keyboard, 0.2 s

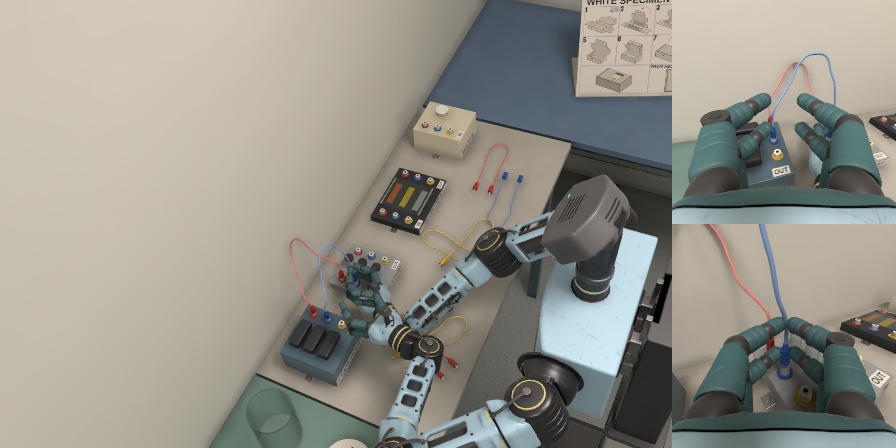R -160 1533 1081, -50 -1 86, 86 0 50, 0, tips 19 -5 132, 19 11 131, -19 12 131, -19 -9 130. L -155 1426 918, -74 2 67, 67 0 74, 26, tips 18 21 131, 19 -21 131, -19 -21 131, -19 21 131. Base. Camera 1615, -10 77 63, 99 13 0

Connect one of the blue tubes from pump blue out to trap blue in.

R> f3 k1 L> x1
